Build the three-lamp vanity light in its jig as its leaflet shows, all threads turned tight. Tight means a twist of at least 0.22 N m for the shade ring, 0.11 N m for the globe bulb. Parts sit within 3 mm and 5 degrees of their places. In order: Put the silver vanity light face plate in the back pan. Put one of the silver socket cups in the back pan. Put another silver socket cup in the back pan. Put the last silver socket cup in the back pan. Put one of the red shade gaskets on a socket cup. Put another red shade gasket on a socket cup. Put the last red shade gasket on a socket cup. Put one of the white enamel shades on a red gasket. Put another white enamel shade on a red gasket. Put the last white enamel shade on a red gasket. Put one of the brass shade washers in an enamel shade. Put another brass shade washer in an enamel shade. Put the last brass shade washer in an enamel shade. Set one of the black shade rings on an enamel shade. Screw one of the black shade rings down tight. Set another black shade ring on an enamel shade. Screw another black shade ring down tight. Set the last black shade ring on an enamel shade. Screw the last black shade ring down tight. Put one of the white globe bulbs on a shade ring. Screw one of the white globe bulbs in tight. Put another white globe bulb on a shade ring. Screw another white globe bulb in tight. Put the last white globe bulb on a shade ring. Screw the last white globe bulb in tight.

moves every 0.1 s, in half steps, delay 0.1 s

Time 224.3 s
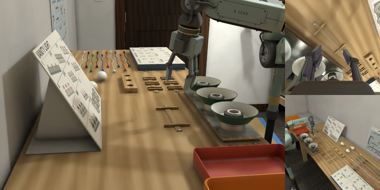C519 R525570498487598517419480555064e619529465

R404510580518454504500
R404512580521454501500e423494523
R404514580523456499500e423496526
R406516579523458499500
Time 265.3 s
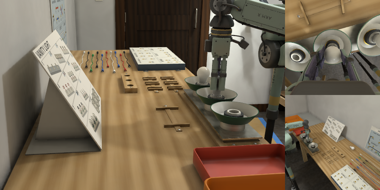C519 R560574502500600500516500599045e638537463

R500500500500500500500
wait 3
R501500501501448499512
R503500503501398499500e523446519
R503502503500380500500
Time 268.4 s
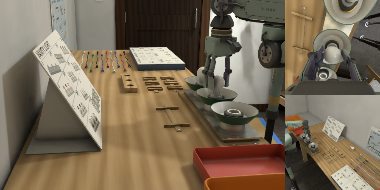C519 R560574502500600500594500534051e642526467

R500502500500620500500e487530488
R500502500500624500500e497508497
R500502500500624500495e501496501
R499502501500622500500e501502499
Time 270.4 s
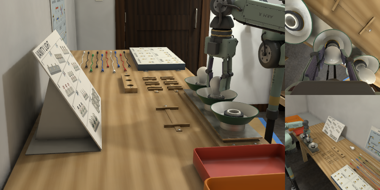C519 R560575502500600500443500582045e640534464

R502502504500616500500
R503502503500574500500
hold
hold
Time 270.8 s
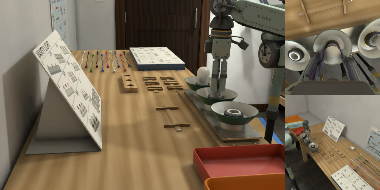C519 R560575502500600500514500599045e638538463

R503500503501500499500
hold
hold
R500500500500500500500
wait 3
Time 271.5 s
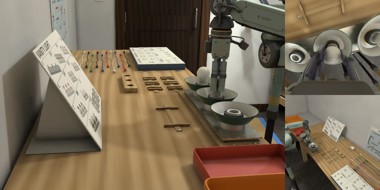C519 R560575502500600500517500599045e637539462

R501500501500448500512
R503500503500398500500e522448518
R503500503501380499500
R500500500500380500500e526434528
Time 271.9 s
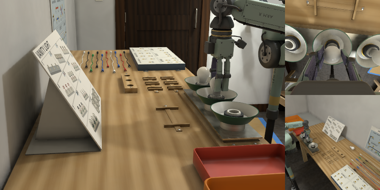C519 R560575502500600500470500595053e640533464

R500500500500378500500e518446525
R500500500500378500500e509478511
R500500500500378500500e501498501
R499500499500380500500e500506497
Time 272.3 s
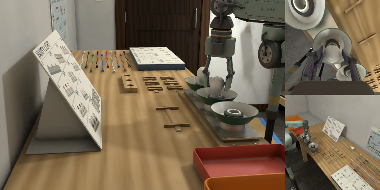C519 R560575502500600500407500536057e643523468

R500500500500378500500e501502499
R500500500500380500500e503494503
R500500500500378500500e501496501
R500500500500378500500e498508496
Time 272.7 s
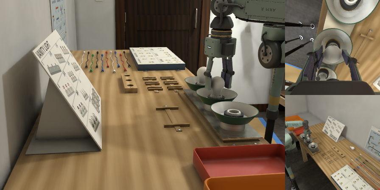C519 R560575502500600500414500450057e643523468

R500500500500378500500e500506497
R500500500500378500500e500496503
R500500500499376499500e499496501
R500500500499378499500e499500499
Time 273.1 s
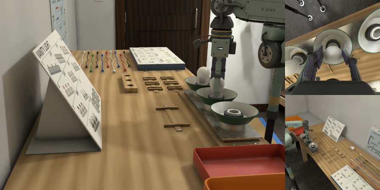C519 R560575502500600500486500401057e643523468

R500500500500380500500e500506497
R500500500500380500500e503500500
R500500500500378500500e500500500
R500500500500380500500e500502500
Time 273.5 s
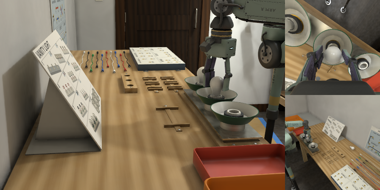C519 R560575502500600500569500428057e643523468

R500500500500380500500e503494503
R500500500500378500500e501496501
R500500500500378500500e497506497
R500500500500394500485e497508497
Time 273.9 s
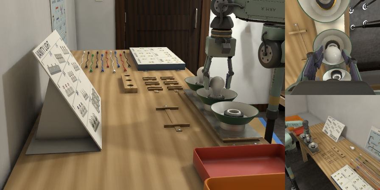C519 R560575502500600500600500508057e644523469

R500500500500474500500e490526488
R500500500500564500500
R500502500500610500500
R500502500500622500500e487534488
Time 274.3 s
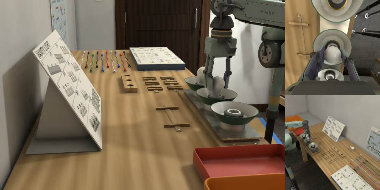C519 R560575502500600500600500507046e642529466

R500502500500622500500e499504499
R500502500500624500495e500500500
R500502500500620500500e499504499
R499502501500624500500e500498500
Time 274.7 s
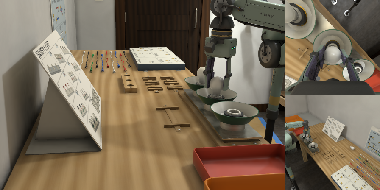C519 R560575502500600500568500426045e640533464

R499502501500622500500e501496501
R499502501500620500500e497502500
R497502503500620500500e500498500
R497502503500620500500e497504497
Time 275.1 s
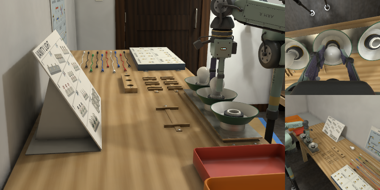C519 R560575502500600500484500401045e640533464

R497502503500622500500e496508496
R499502504500624500500e500500500
R499502504501624501500e500496503
R499502504501622499500e499502499
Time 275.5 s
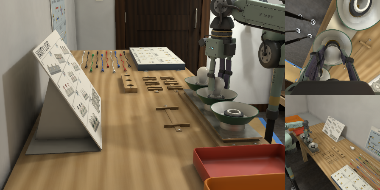C519 R560575501500600500413500451045e640534464

R500502506501622499500e500498500
R500502506500622500500e501494501
R500502506501620499500e499500499
R502502504501622499500e499502499
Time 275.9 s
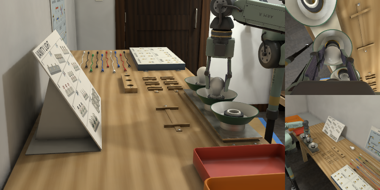C519 R560575501500600499407500537045e640533464

R502502504501622499500e501496501
R502502504501622499500e497506497
R502502504500620500500e499504499
R503502503500610500500e496514496
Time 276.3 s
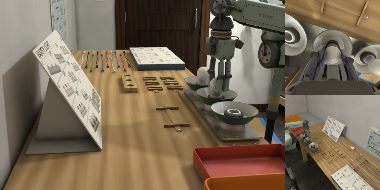C519 R560575502500600500471500596045e639534464

R503502503501570499500
hold
R503502503500504500500
hold
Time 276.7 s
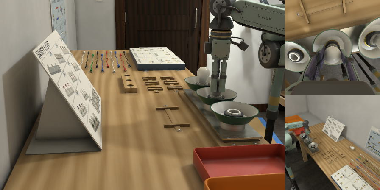C519 R560576502500600500512500599045e638536463

hold
R503502503501514499500
R503502503501526499500
R503502503501530499500
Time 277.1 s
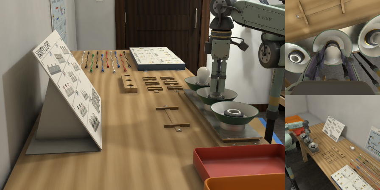C519 R560576502500600500519500598045e638537463

R503502503501528499500
R503502503500518500500
R504502501500508500500
hold
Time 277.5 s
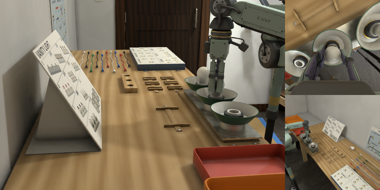C519 R560576502500600500534500594045e637540462

hold
R500500500500500500500
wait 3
R500500500500500500515
hold
hold
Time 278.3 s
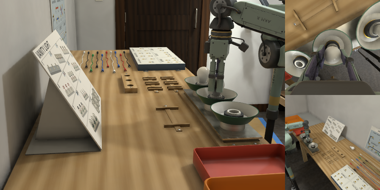C519 R560576502500600500535500594046e637540462

hold
hold
hold
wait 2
R501482501
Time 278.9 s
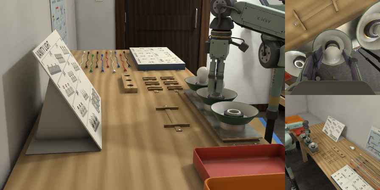C519 R560576502500600500535500594060e637540462

R501462501
R501446501
R501442501501500499500
R500446500
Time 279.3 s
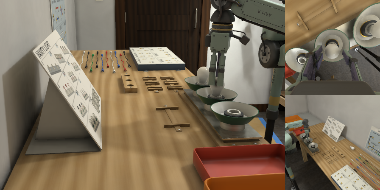C519 R560569502499600500535500594060e636537463

R500462500e496476507
R500480500
hold
hold
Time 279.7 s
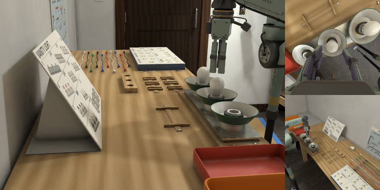C519 R560560502500600500535500594060e635532464

hold
B500498500
B502494500
R500500500 B504487500
B506480500
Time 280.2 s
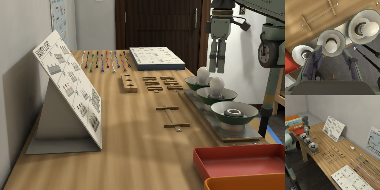C519 R559560503500600501535500594060e635532465

B507473500
B509468499
B510464499
B511461500
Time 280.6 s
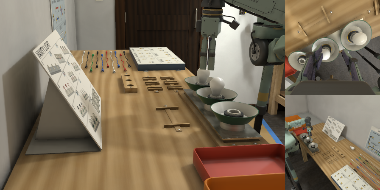C519 R553560514500600501535499594060e629532475

B511460500
B511460500
B511460500
B510462500
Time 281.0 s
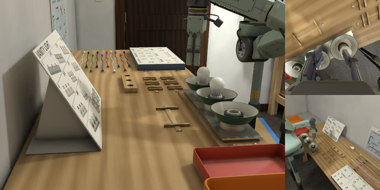C519 R544560530500600500535500594060e620532490

B509466499
B509470499
B507475500
B505481500
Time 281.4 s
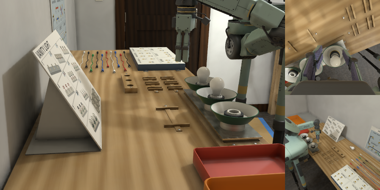C519 R537560543500600500535500594060e613532504

B503487500
hold
hold
hold
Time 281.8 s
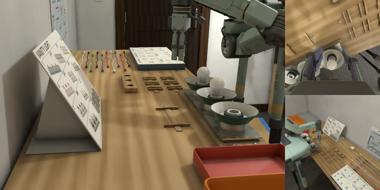C519 R535560548500600500535500594060e610532509

hold
hold
hold
hold
R486502509499480501500
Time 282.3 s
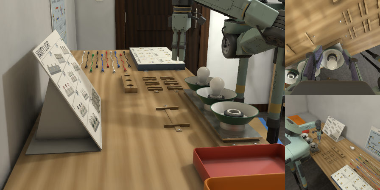C519 R535560547500600500535500594060e610532509

R472506520496458502500
R460508528493442504500
R453510532492432506500
R450510535493426507500e451460517
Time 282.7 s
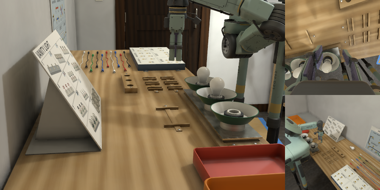C519 R530561551499600497509503600060e607526511

R449508537493424507500e444470516
R447510535495422509500e435482513
R450510535495424511500e434494512
R449510537495422511500e427504510
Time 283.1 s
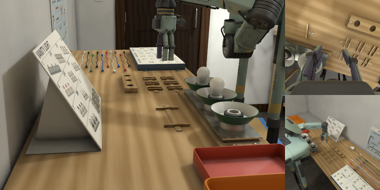C519 R519563558498600491455507589060e595518515

R450510535495424511500e427504513
R449510537495424514500e425508515
R449510537495422517500e433498521
R447512535495424517500e433504524
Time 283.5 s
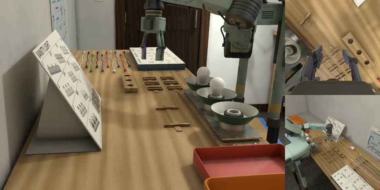C519 R508565566496599485414504550060e578519518

R448510534496426518500e437500528
R450510535496426518500e440496531
R450508535496426521500e439502533
R449510537498424523500e442498538
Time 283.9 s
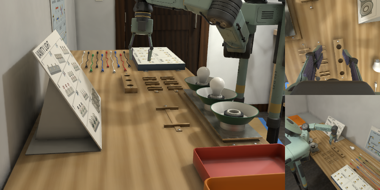C519 R497568574494597478400493497060e565518524

R449512537498426523500e449490542
R449510537496424524500e442506541
R450508535498428526500e443510540
R447510535499428527500e452498545
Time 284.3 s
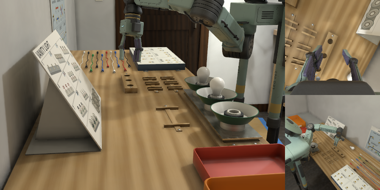C519 R486570582492596472419478445060e552518533

R449510537498428528500e456488552
R449510537498426528500e456492555
R449510537499428530500
R447510535499428533500
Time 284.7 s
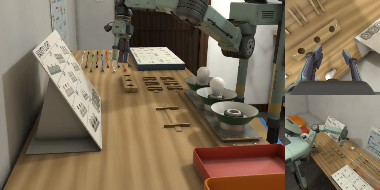C519 R475572590491594466464465413060e541518544

R449510537499428535500
R449510537499430535500
R450508535501432534500
R449508537502430535500
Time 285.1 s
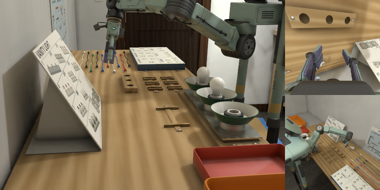C519 R464574597488591460521463410060e533518556

R449510537501432537500
R449510537501434537500
R450510535501434540500
R450512535501434540500
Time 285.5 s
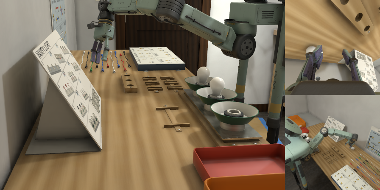C519 R452576605487588454571476434060e525521570

R447510535502434541500
R451510534502438541500
R453510532502442541500
R461510526502450535500
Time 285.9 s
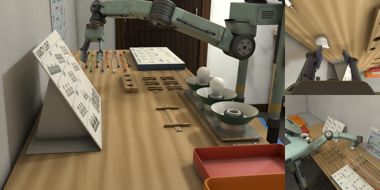C519 R442578613486585449597502476060e519526586

R467510521502458530500
R473514511501468523500
R479518502500478517500
R486520495500488508500
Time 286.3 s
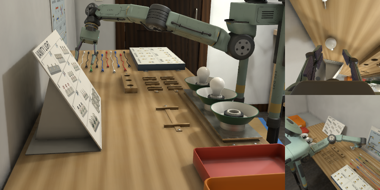C519 R434581617485582445597523508060e517532598

R490518493
R496512493
R498506496
hold
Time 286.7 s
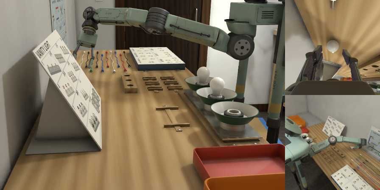C519 R432584616485582444595527513060e516535600

hold
R498516490498514493500
R497532480497526486500
R495538476498522487500
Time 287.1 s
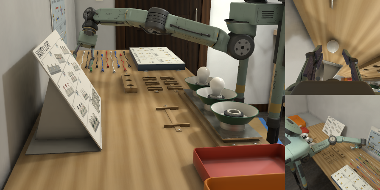C519 R432586615484582444596525509060e516535598

R495532479498514493500
R494530480
R494526480
R495522487501500499500
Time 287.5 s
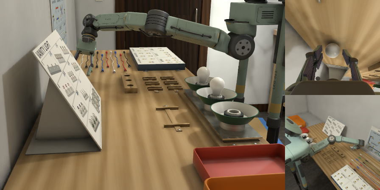C519 R431593610483582445598519497060e515537593

R498514493
hold
R499500499
R499500499500500500482
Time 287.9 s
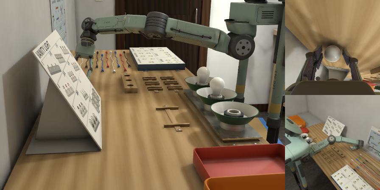C519 R430596608484582445598518498060e515539592

hold
hold
hold
hold
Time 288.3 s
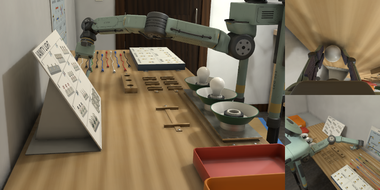C519 R430596608484582445598518498049e515539592

hold
hold
R500500500500500500496
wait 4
R510474490501500501500
R523450475504498501500
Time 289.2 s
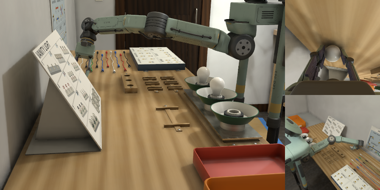C519 R430596608484582445598518497045e515539592

R548450446514496502500e532434406
R572468425521494501500e549434367
R585478410525492499500e560462347
R585478410525490499500e568482353
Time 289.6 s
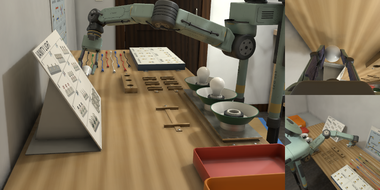C519 R442587596483587454598521502045e522527573

R585480407525490499500e577504355
R584478409527490501500e584512368
R587480406526492502500e597510377
R585478407524492501500
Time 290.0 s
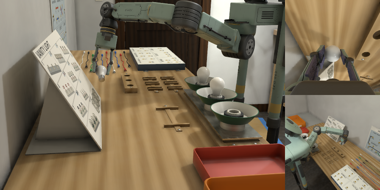C519 R460582576484594470597521512045e538526542

R584478412524492501500
R587480409525492499500
R587480409525492499500
R585478407526492502500
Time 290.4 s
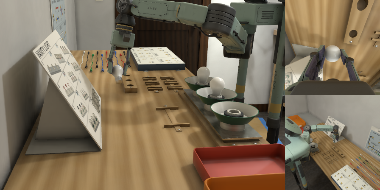C519 R478578557483598486596519521045e562527521

R583478410526492502500e619536448
R584478409524492504500e619536459
R585480407524492506500e624530471
R585478407523492508500
